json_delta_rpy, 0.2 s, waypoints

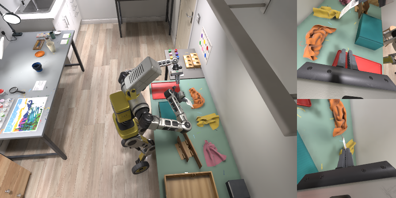R 475 -89 190, 75 -18 -64, 62 -15 77, 0. L 538 143 158, -17 -75 -64, -98 22 0, 8. Base. Camera -201 -842 1458, 24 56 -79, 91 -41 -1

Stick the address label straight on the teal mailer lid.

{"right": {"position": {"x": -4.1, "y": 46.9, "z": -1.8}, "rotation": {"roll": -0.1, "pitch": 0.2, "yaw": 0.7}}, "left": {"position": {"x": 0.0, "y": 0.1, "z": 0.5}, "rotation": {"roll": 0.0, "pitch": 0.0, "yaw": 0.1}, "grip": 0.08}}
